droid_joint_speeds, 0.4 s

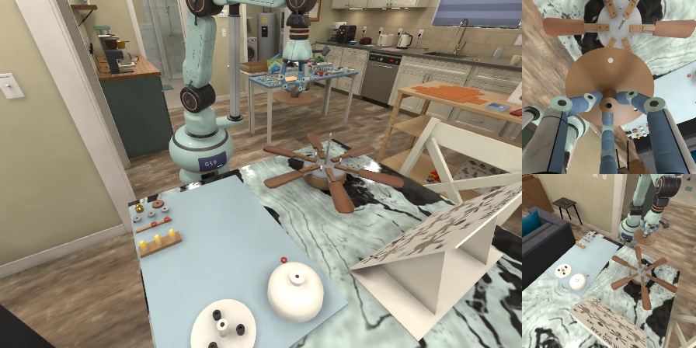R joints -30 7 84 -4 83 91, 396 216 356, 1 0 -100, 50 -87 0, 22, tips 0 -19 146, 16 10 145, -17 7 145. Torso joints 282. Base. Camera 1041 -319 574, -70 43 -57, 52 85 0

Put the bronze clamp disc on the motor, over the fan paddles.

[0.00, 0.00, 0.00, 0.00, 0.00, 0.00, 0.95, 0.000, 0.000, 0.000, 0.000, 0.000, 0.000, 0.002, 0.002, 0.002, 0.000, 0.010, 0.042, -0.019]
